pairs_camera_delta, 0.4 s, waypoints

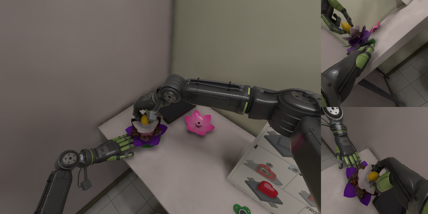R -59 51 631, 1 66 75, -89 -33 30, 27, tips 14 28 123, 24 70 125, 5 69 125, -10 42 56, -22 42 51. L -170 223 697, 29 48 83, -78 62 -9, 30, tips 56 -104 74, 27 -144 96, 5 -153 102, -17 -145 97, -40 -122 87. Base. Head 7 49. Camera 1417, 0 -66 -75

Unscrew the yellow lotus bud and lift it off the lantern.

R: position x=-2 y=+2 z=+0 rotation rx=-0.7 ry=-24.1 rz=-26.9 grip=-14 thumb thumb_x=+4 thumb_y=+21 thumb_z=-7 index index_x=-1 index_y=-11 index_z=-3 middle middle_x=+1 middle_y=-12 middle_z=-4 ring ring_x=+0 ring_y=+0 ring_z=+0 little little_x=+1 little_y=-1 little_z=+1 | L: position x=-2 y=+8 z=+5 rotation rx=-2.4 ry=-1.7 rz=+1.5 grip=-15 thumb thumb_x=+0 thumb_y=+0 thumb_z=+0 index index_x=+0 index_y=+0 index_z=+0 middle middle_x=-2 middle_y=+20 middle_z=+17 ring ring_x=+0 ring_y=+0 ring_z=-1 little little_x=-1 little_y=-2 little_z=-3 | base forward=+0 left=+0 turn_left=+0.0
